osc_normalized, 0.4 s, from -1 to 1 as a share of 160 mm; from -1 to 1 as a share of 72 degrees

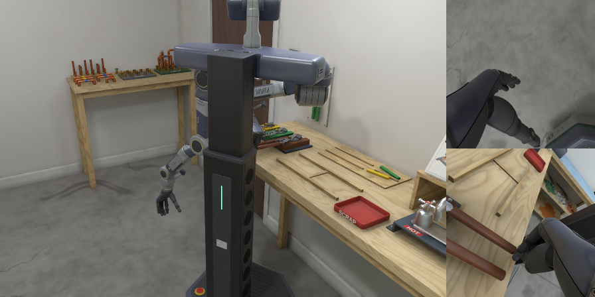R 230 75 899, -4 2 -100, -51 -86 0, 0, tips 9 55 116, 19 38 119, 7 45 63, -10 43 56, -22 42 51. L 107 469 495, -9 -47 -88, -15 -87 48, 96, tips 15 12 123, 21 -106 124, 4 -106 125, -13 -107 122, -28 -104 102. Base. Camera -1210 -629 1612, 78 47 -41, 52 -86 0

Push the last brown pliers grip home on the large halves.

[-0.020, 0.007, -0.003, 0.000, 0.000, 0.000, 1.00, -0.018, -0.027, 0.025, -0.002, 0.035, 0.027, 0.000, 0.000, 0.000, 0.000, 0.000, 0.000, 0.000, 0.000, 0.000, 0.005, -0.001, 0.000, 0.000, 0.000, 0.000, -1.00, 0.000, 0.000, 0.000, 0.000, 0.000, 0.000, 0.000, 0.000, 0.000, 0.000, 0.000, 0.000, 0.000, 0.000, 0.000, 0.000, 0.000, 0.000]
